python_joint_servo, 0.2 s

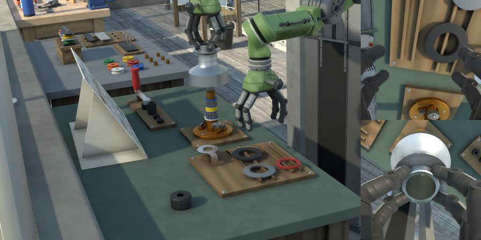R joints -26 28 65 18 122 145 -143, 570 46 293, 0 0 -100, 37 -93 0, 24, tips 19 -19 145, 18 20 146, -18 22 146, -18 -22 146. L joints 8 7 60 29 141 117 -58, 575 272 110, 0 0 -100, 98 -18 0, 87, tips 19 52 146, 18 -52 147, -18 -52 147, -18 51 147. Torso joints 806. Base. Camera 1654 1378 686, -55 -76 -34, -79 61 -7
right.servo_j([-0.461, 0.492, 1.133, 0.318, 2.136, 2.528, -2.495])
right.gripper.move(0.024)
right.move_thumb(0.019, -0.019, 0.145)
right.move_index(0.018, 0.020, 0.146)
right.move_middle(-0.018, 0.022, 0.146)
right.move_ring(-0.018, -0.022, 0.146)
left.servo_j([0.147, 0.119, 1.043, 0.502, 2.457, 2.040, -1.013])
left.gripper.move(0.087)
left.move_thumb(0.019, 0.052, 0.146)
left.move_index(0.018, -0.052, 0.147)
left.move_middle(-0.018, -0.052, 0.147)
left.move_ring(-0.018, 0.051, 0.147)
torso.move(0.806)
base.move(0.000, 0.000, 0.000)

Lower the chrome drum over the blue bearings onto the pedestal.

right.servo_j([-0.465, 0.468, 1.105, 0.358, 2.162, 2.498, -2.467])
right.gripper.move(0.009)
right.move_thumb(0.017, 0.009, 0.130)
right.move_index(0.020, -0.021, 0.121)
right.move_middle(-0.016, -0.021, 0.120)
right.move_ring(-0.016, 0.021, 0.120)
left.servo_j([0.147, 0.116, 1.045, 0.504, 2.456, 2.040, -1.013])
left.move_index(0.018, -0.052, 0.146)
left.move_middle(-0.018, -0.052, 0.146)
left.move_ring(-0.018, 0.052, 0.147)
